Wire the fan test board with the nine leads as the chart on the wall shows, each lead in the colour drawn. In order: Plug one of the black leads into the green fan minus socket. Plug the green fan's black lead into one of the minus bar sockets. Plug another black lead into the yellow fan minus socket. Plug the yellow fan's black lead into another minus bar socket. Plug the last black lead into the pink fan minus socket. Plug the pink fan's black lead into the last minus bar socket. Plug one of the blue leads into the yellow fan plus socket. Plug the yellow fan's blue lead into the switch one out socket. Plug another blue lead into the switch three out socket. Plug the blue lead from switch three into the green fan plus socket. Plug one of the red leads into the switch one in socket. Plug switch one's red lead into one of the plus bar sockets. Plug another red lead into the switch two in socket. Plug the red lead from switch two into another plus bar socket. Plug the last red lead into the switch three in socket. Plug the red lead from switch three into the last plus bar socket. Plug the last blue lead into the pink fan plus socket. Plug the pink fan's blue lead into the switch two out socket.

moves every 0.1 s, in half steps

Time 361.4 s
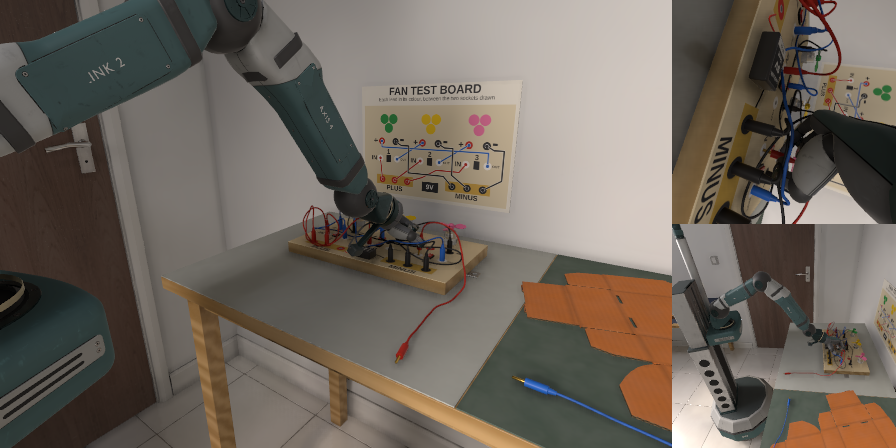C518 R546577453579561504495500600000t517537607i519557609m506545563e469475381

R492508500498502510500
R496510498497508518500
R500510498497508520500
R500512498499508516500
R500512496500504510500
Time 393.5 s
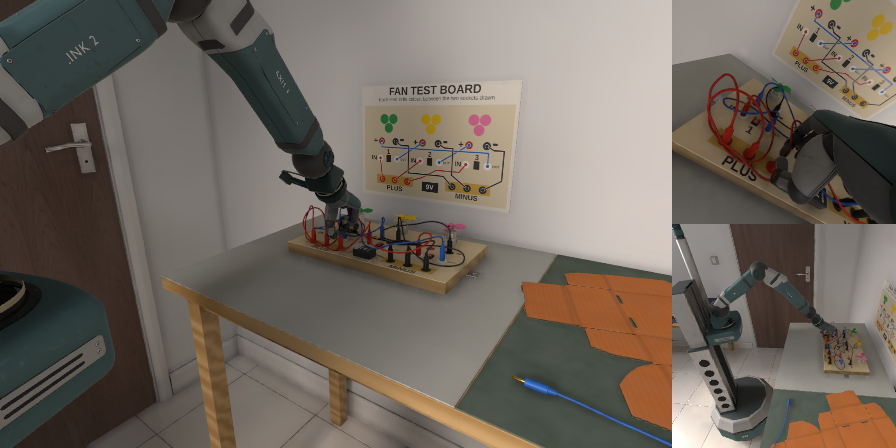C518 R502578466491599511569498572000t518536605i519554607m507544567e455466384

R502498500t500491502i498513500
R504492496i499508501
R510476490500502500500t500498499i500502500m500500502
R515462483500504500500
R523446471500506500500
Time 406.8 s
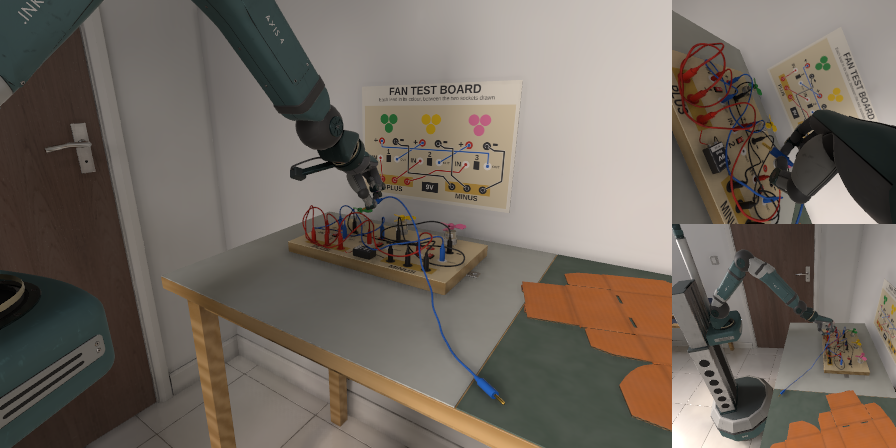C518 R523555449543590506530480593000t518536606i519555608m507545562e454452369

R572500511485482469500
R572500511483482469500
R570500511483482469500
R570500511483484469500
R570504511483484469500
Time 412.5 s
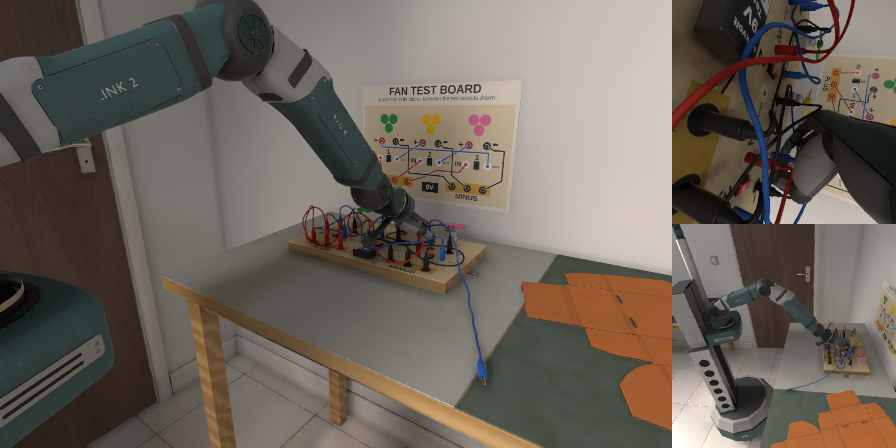C518 R553578462577563504495500600000t517536606i518556608m507545562e471483383

R502510498497508518500
R502512498499508516500
R502512498500506510500
R502508498
hold
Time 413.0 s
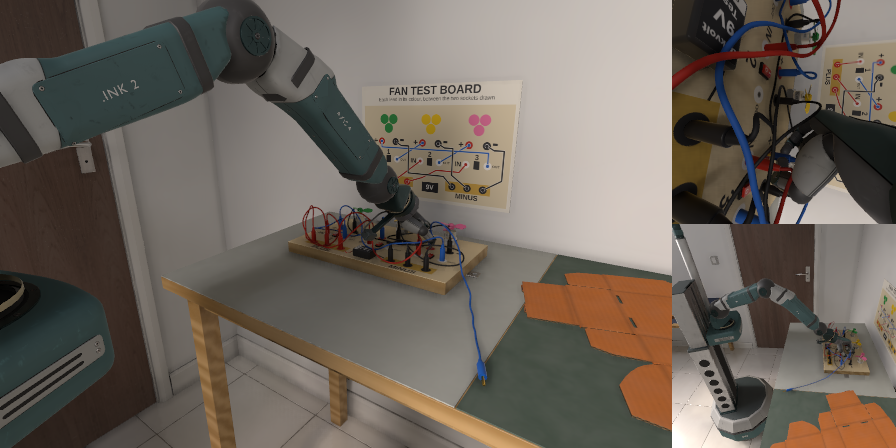C518 R553579462570571499501500600000t517536606i518556608m507545562e471484383

hold
hold
hold
hold
hold
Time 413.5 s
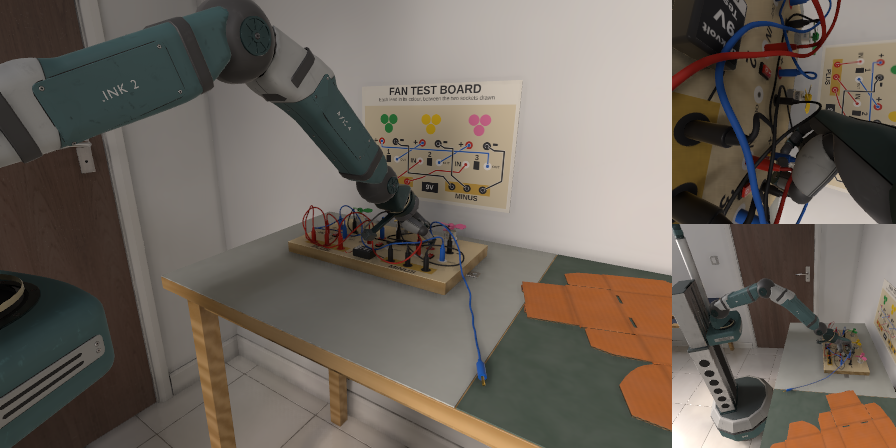C518 R553579462570571499501500600000t517536606i518556608m507545562e471484383

hold
hold
hold
hold
hold
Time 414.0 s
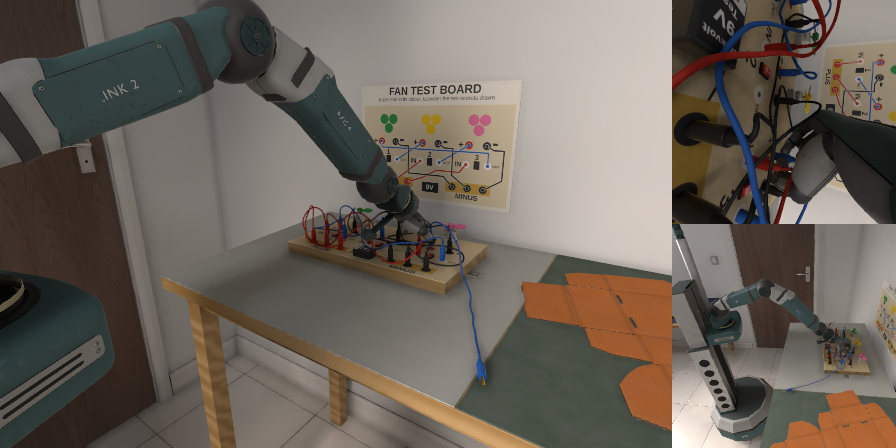C518 R553579462570571499501500600000t517536606i518556608m507545562e471484383

hold
hold
R500510498498504506500t503517490i504483488m500500501
R500514496499506512500t504522485i505478483
R500518496499508514500t504523485i505477483
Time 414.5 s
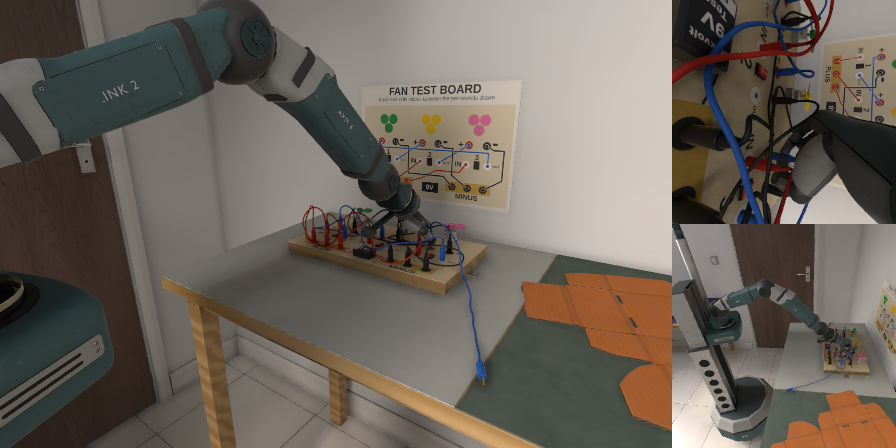C518 R553579462568574498503500600000t517536606i518557608m507545563e472484383

R500522496497508514500t504523484
R500524496497508514500
R500528496497506512500
R500530496
R498532498
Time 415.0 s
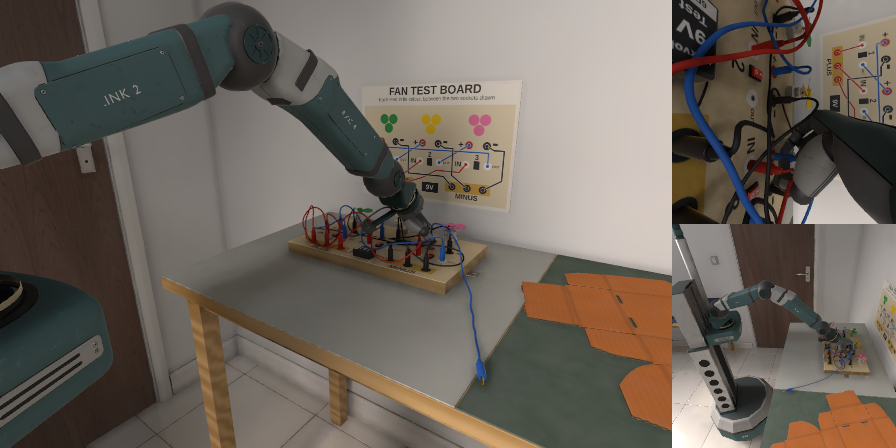C518 R553581461560580494508501600000t514537605i518557609m507545563e472486384

hold
Ri506476481
hold
R500524496
R500522496t507522486
R500510498t506516491i504483487m500500502
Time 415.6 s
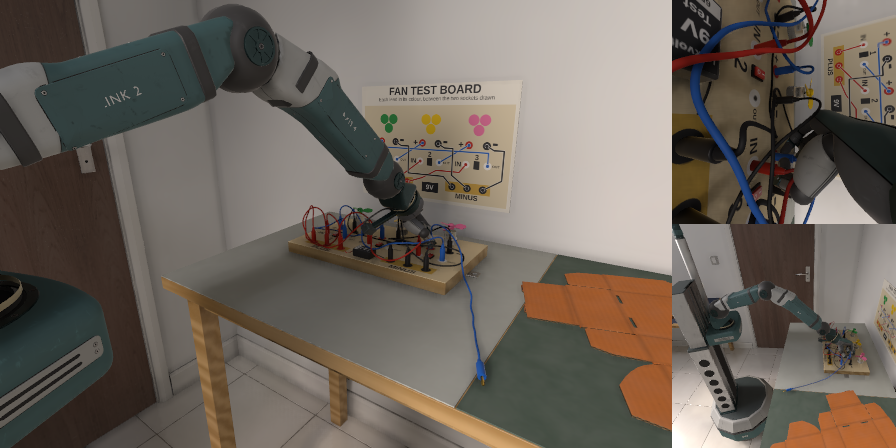C518 R553582461560580494508501600000t514537605i518557609m507545563e472487384

R498498500500500500500t504503499i501497495m500499504
Rt503493501i499507498m500497508
Rt503491502i499509498m499499509
R500500500t502491502i499510500m499500508
R500494498t501494501i499504501m499501505
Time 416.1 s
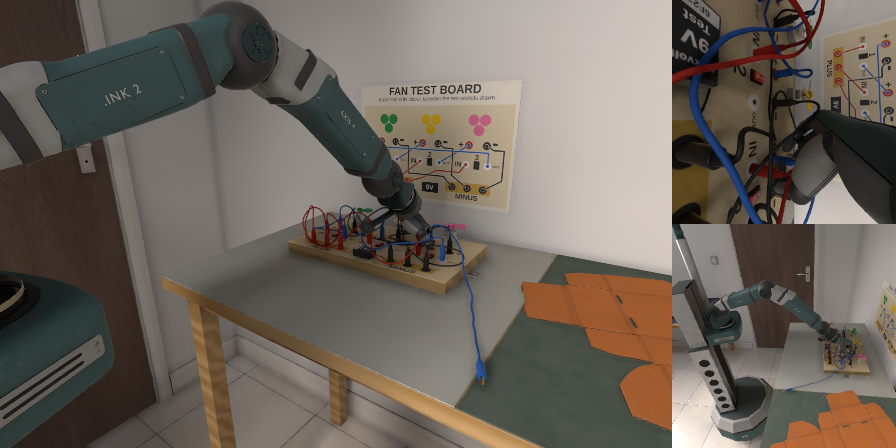C518 R552581462560580494508501600010t517529607i518565607m506543572e472486384

R490480498500498500500t501497500m500501504
R480462497
R472442493t501500499i500499500m501500500
R471428481504502502500t500501499m500500499
R480422455506512508500t499502500
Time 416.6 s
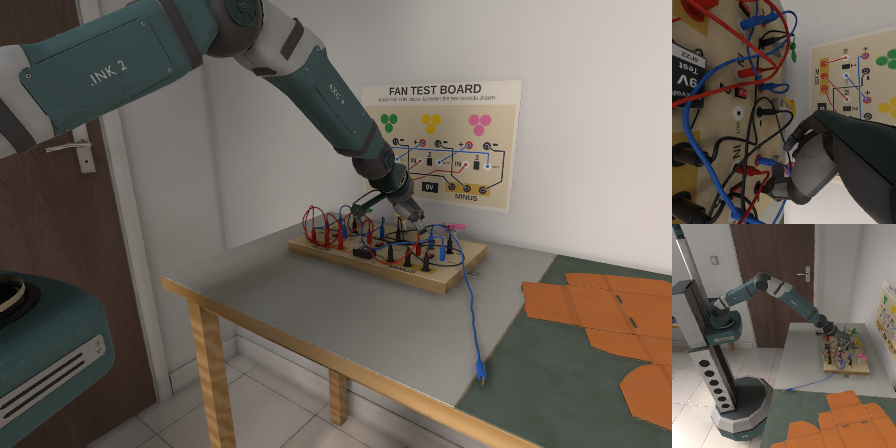C518 R547570460560580496508500600013t518526606i517566608m506544575e468474381

R493424434507520512500t499502500
R504440420509526516500
R506460416511530519500
R506478418513530519500t500501500
R505490422513530519500
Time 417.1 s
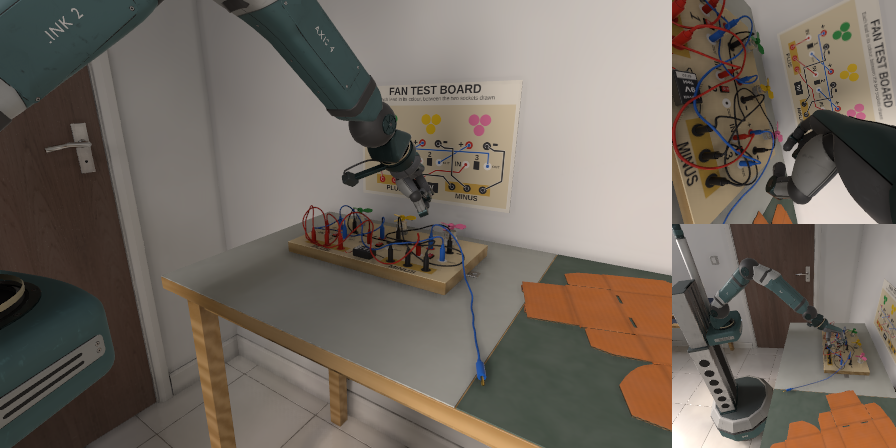C518 R545557440547588492530493595012t517528607i517566608m506544575e463458368

R505500426513530517500
R507504426513532517500
R507506426513532517500
R505504428513532517500
R505504428513532517500
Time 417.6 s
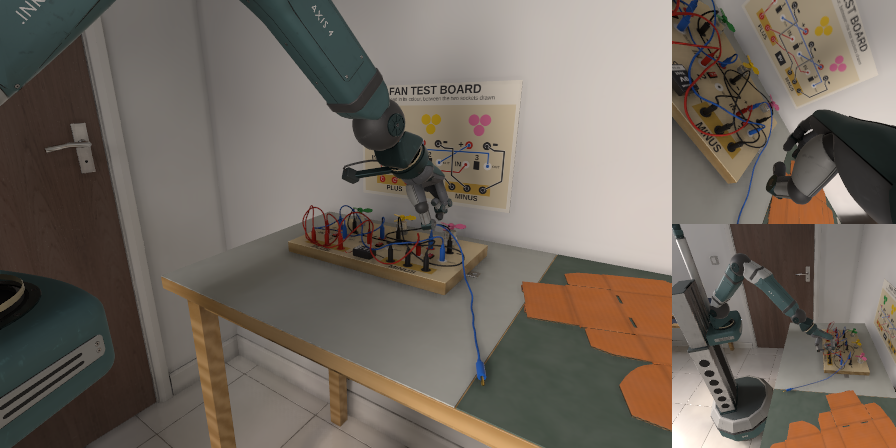C518 R546558422530595493557488581011t517529607i517566608m506544575e463452360

R505504428513532515500
R505506430513532515500
R505504430513532513500
R505504430513532513500
R505504430515532513500
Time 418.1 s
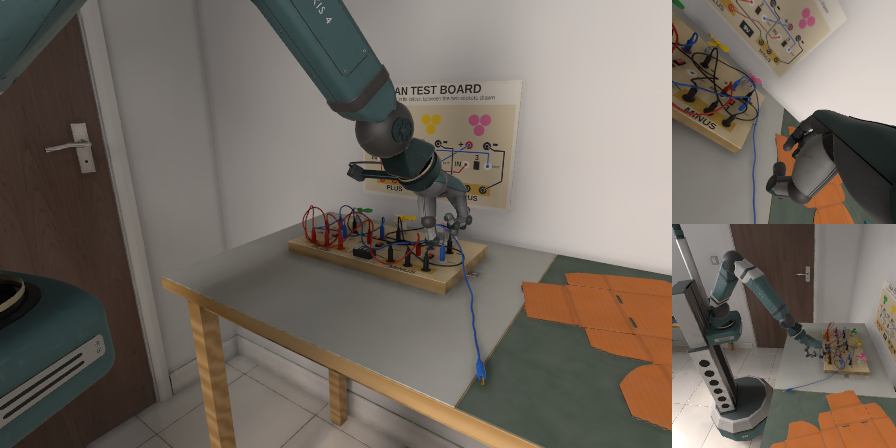C518 R546559404517599500579487560011t517529607i517566608m506544575e462449352

R505504430515532513500
R503506430513532513500
R503504432514532511500
R503504432516532511500
R503504432516534511500
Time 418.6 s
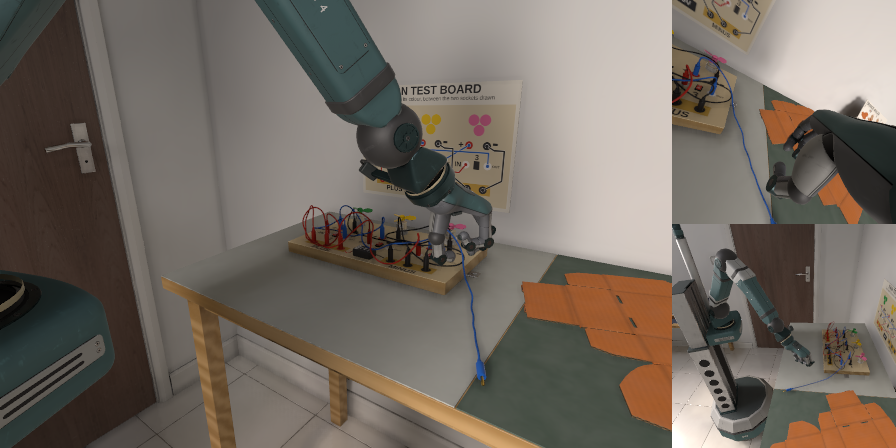C518 R546560387507599510594490532011t517529607i517566608m506544575e462446346

R505504432516534511500
R505506432514532509500
R503508432514532509500
R501514434516532509500
R503524436516532507500
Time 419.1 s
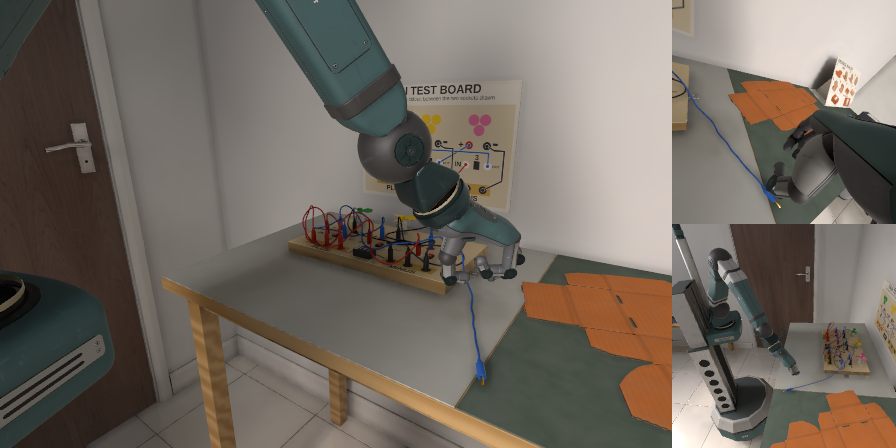C518 R546562371504597522600496501011t517529607i517566608m506544575e462445339

R503548442514530507500
R502570452510524506500
R501580470506514504500
R501576484502506500500
R500558494
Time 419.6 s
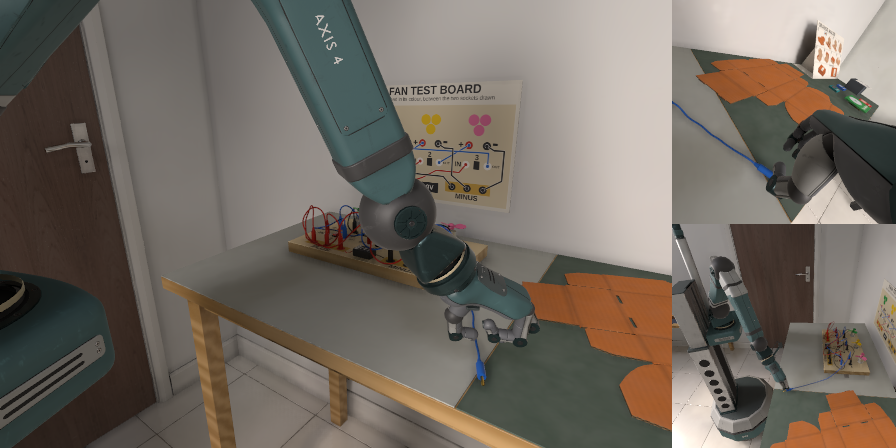C518 R547577362504595530599500484011t517529607i517566608m506544575e473453338

R500538498
R500520498
hold
R500502500
hold
hold
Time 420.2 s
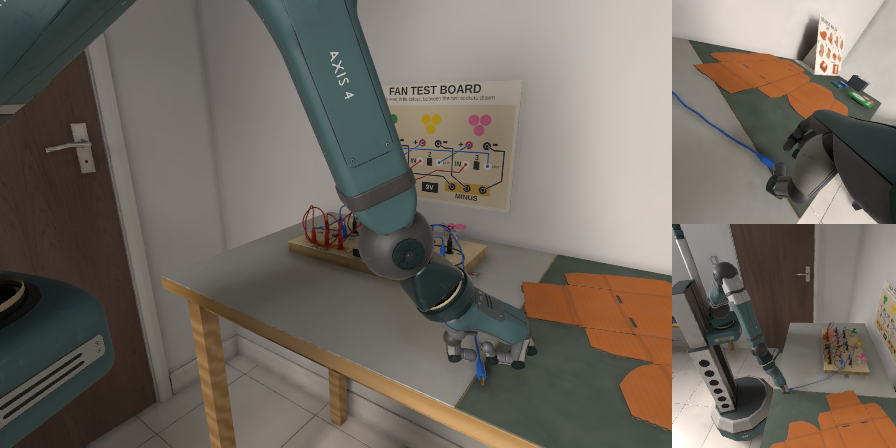C518 R547584361505595530599500483011t517529607i517566608m506544575e477456339

hold
R502502510500498500500t500502499i500498499
R501506520500496500500t501508497i502492497m500500497
R501514520t500503499i500496499m500500499
R499520514500498500500t501509496i502491496m500500498
R500522508t500499501i500499501m500500501
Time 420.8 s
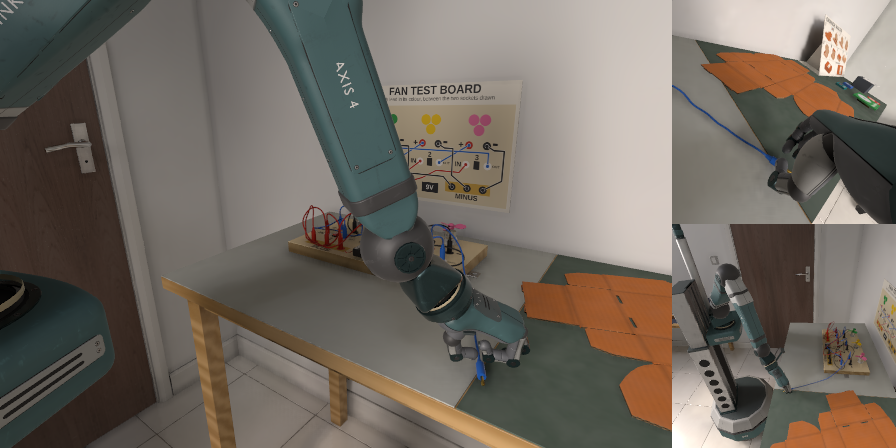C518 R547586364504595530599500485003t518534605i518561606m506544573e478458341

R500520504t500497502i500503502m500500502
R498516500500500500500i499505503m500500502
R496510500
R494504502
R494502502
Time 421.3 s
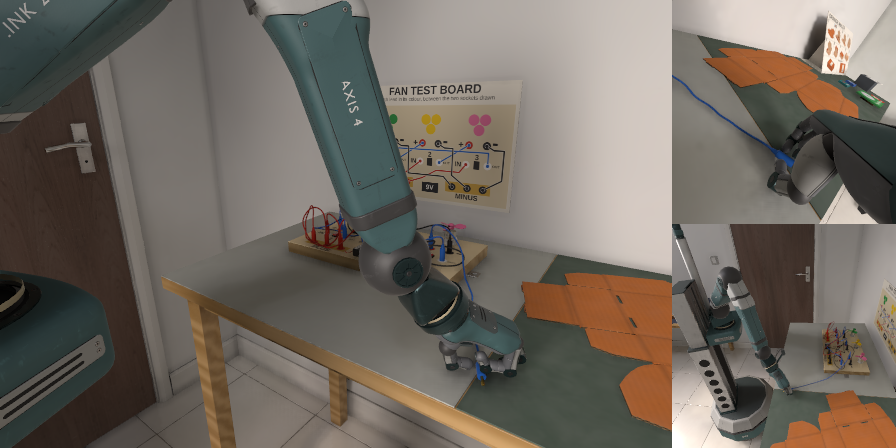C518 R546590365504595530599500486006t518532606i518562608m506544574e480461342

R494502502500498500500
R494504502
R496504502
R498504500
hold
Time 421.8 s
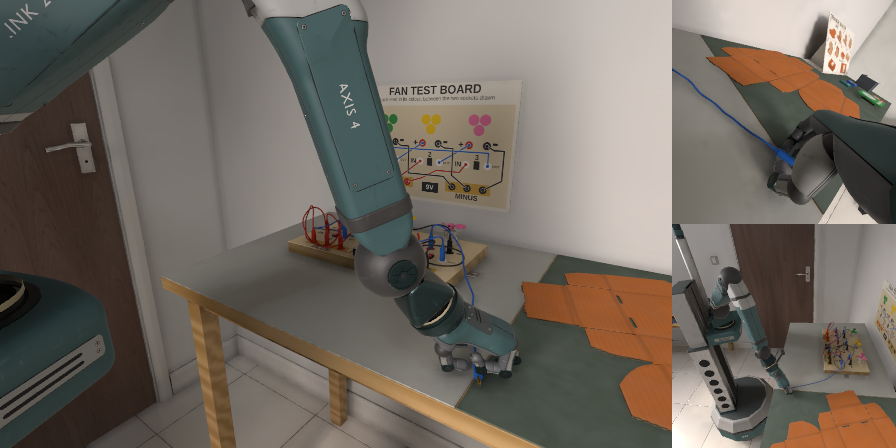C518 R545591366504595530599500487006t518531606i518562608m506544574e480461342

hold
hold
hold
hold
Rt500501500i500499500
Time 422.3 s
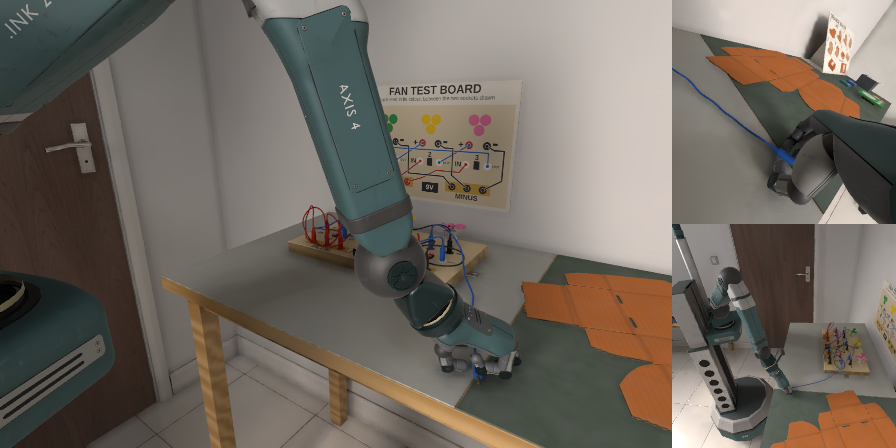C518 R545591365504595530599500487006t518531606i518562608m506544574e481461342

Rt500505500i500495500
hold
Ri501495500
Rt500501500
Rt500499499i500498499m500500499
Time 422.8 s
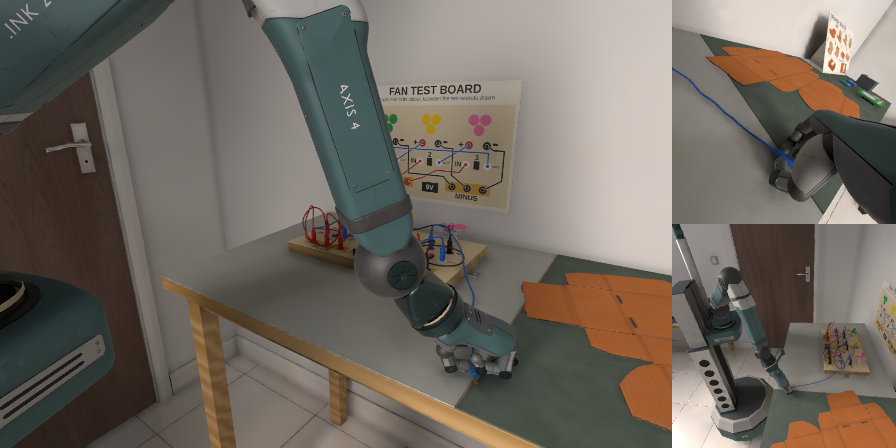C518 R545591365504595530599500487001t518535607i519558608m506544574e480461342

Rt500501498i500497498m500500497
R500500500498498500500t500502498
R500500500496494498500t501504498i501496498m500500497
R500500500490488498500m500500497
R500500502484480495500m500500497
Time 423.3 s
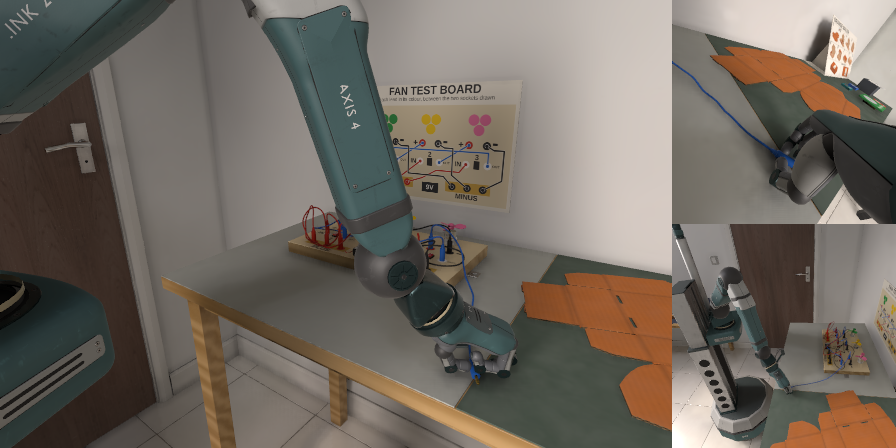C518 R545591365504596526600499491000t518535606i519556607m506544570e480461342

R500498502480474493500t500504499m500500497
R500498502478472493500i500496499m500500497
R502500502476470493500m500500497
R502500502476470493500m500500497
R500500502476470493500
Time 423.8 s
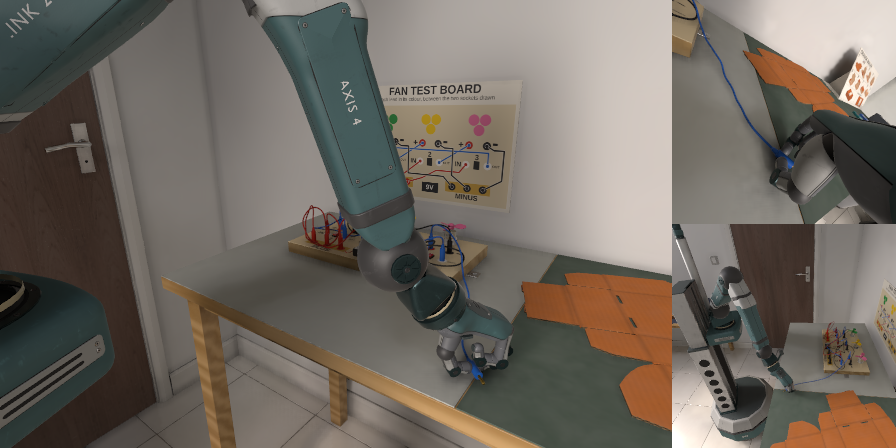C518 R545591365505600508598493518000t518535606i519556608m506544566e480461343

R500500500476470493500m500500497
R500500500476470493500
R500500502476470493500
R500500502478470493500
R500500502478470493500
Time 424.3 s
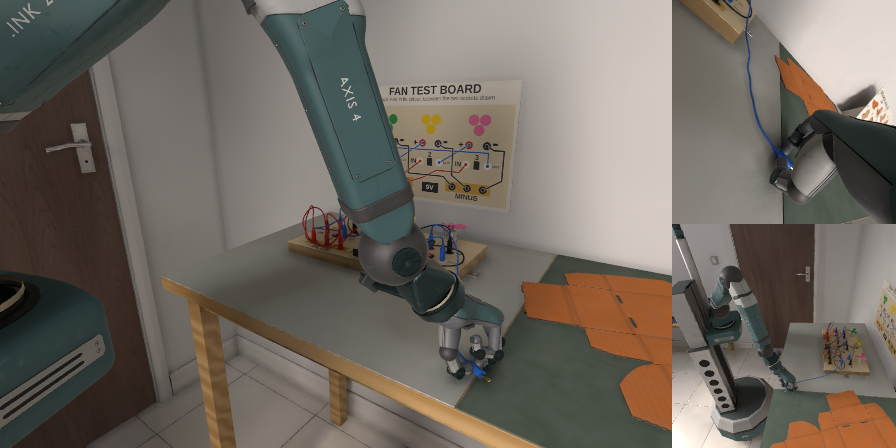C518 R546591364512599489589494545000t518535606i519556608m506544563e479460344

R500500502478472493500
R500500502478472493500
R500502502480476493500
R498502500486482495500
R498502500490488498500
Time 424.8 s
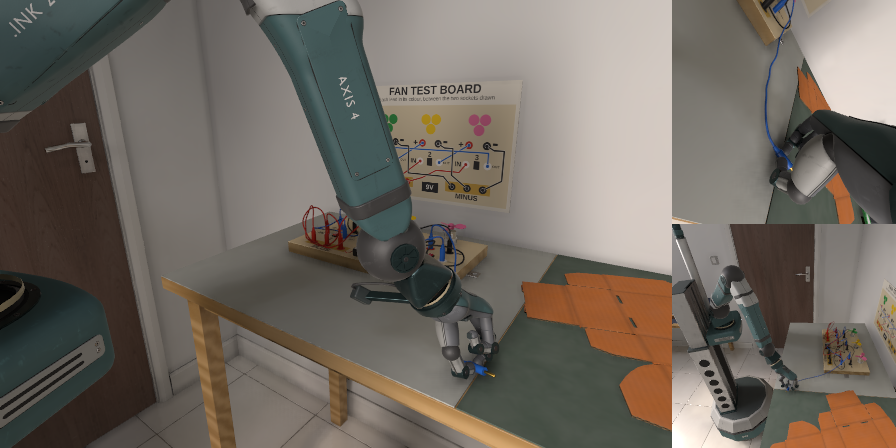C518 R546590364522594476576499564000t518535606i519556608m506544563e479460345

R500502500494492498500
R500502500496496498500
hold
hold
Rt501505498i501495497m500501500
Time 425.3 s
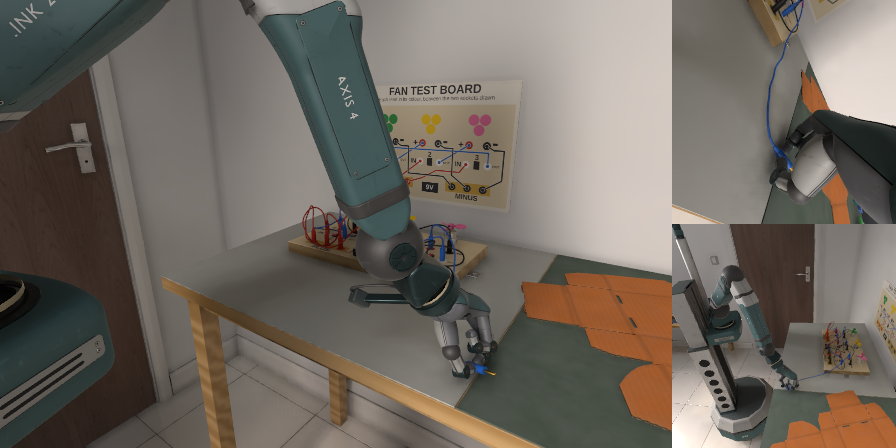C518 R546590364524593474574500568000t518535606i519556608m506544563e479460345

R500500498t501510495i502491494m500501501
R500496498t502514493i503487492
R500490498500500500500
R500480500
R500470500m500500499
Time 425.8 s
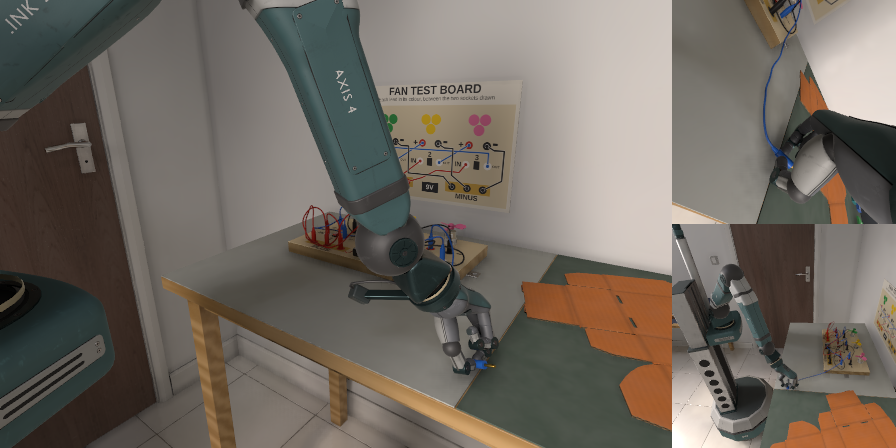C518 R546588364524593474574500568000t518537606i519556608m506545564e477459345

R500460500
R500458500
R500472500
hold
hold
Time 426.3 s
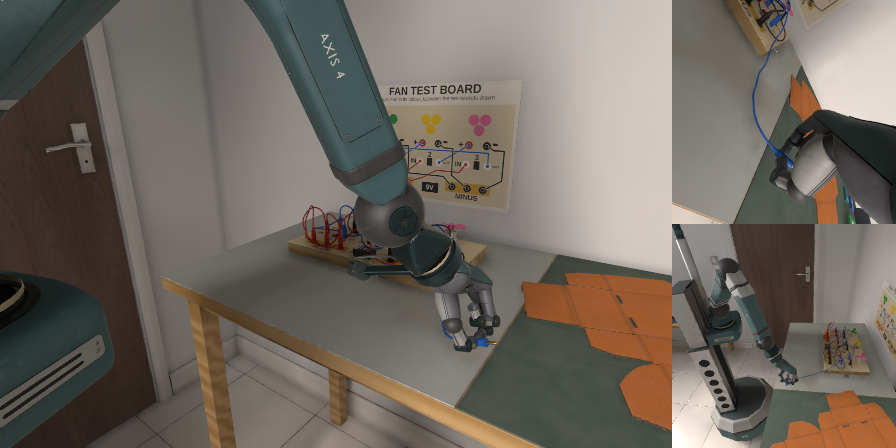C518 R546581364524593474574500568000t518537606i519556608m506545563e473454343

hold
hold
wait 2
R499482512504502500500
R497460528510506500500
R494438546516508501500
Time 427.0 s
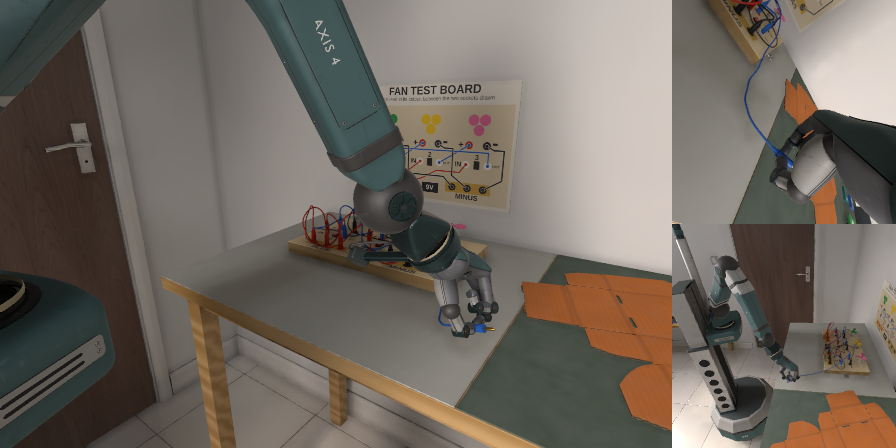C518 R546575368523595477575497566000t518537606i519556608m506545563e470452343

R493428562520508501500
R495426574522508501500
R492432580522508503500
R492438586524508503500
R492442590524506503500
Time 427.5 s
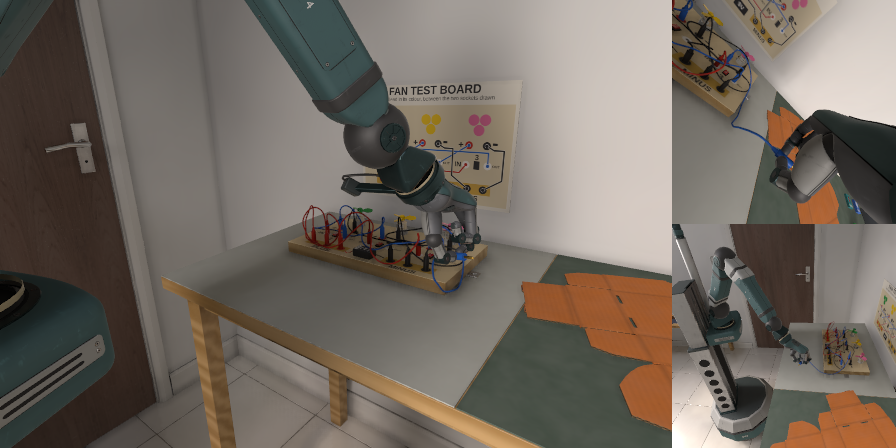C518 R544558388521598495580486558000t518537606i519556608m506545563e460445346

R490444594524506505500
R490446592524506505500
R490446592524506505500
R490446592524506507500
R490444594524506507500
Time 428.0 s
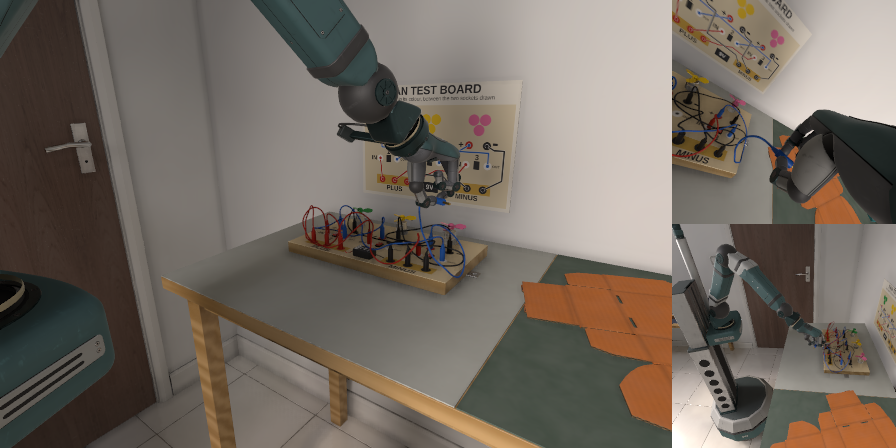C518 R542543413516598514584479550000t518537606i519556608m506545563e454443350

R490446594524506507500
R490448592524506509500
R490452592526508511500
R490464590528510511500
R490482586529512513500
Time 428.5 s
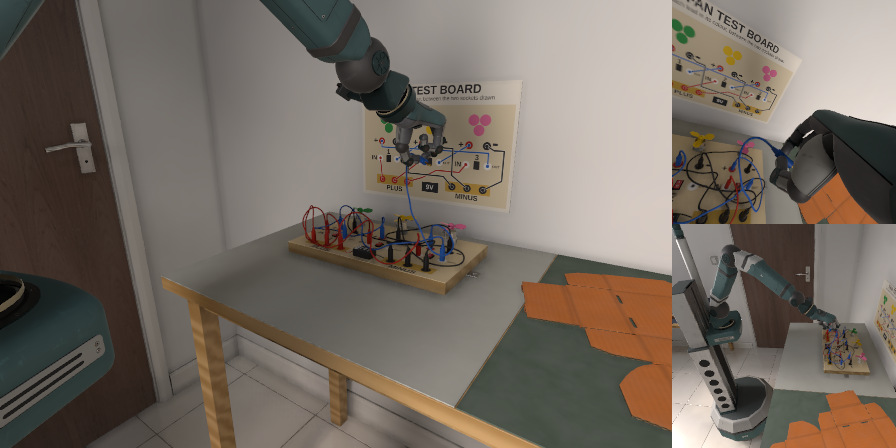C518 R539531437509593535590477538000t518537606i519556608m506545563e453444355

R491504576531514513500
R493522564531516515500
R494536554529516515500
R494544548529516515500
R494550544529516515500
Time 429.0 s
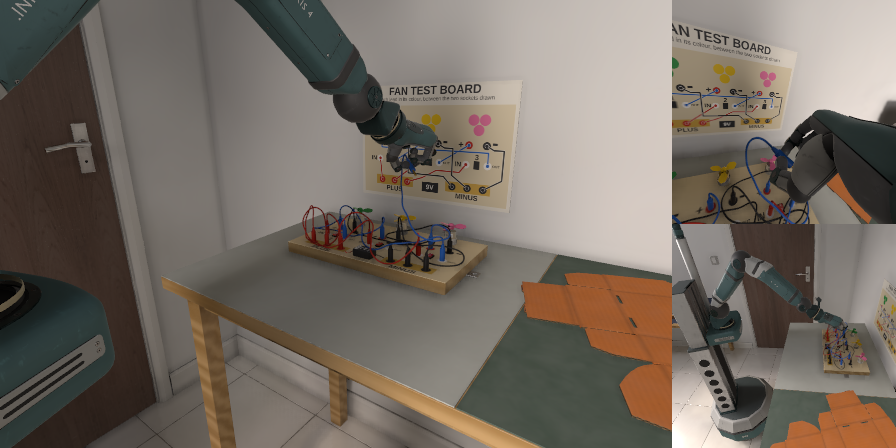C518 R538539453503581558597483519000t518537606i519556608m506545563e457451364

R494550544529516515500
R494550542529514517500
R494554542529514517500
R494564540529514517500
R496574538527512517500
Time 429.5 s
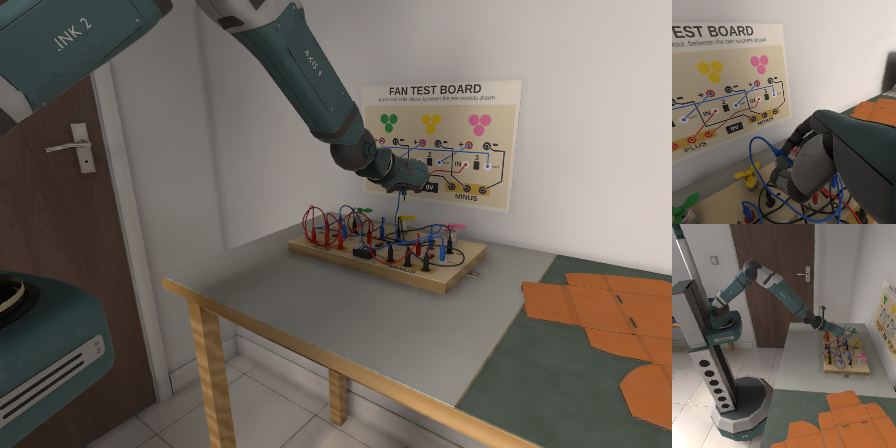C518 R536553465500564577600496503000t518537606i519556608m506545563e463462374

R499582528519508513500
R499588516512504507500
R498588506506502502500
R498580502
R490556502
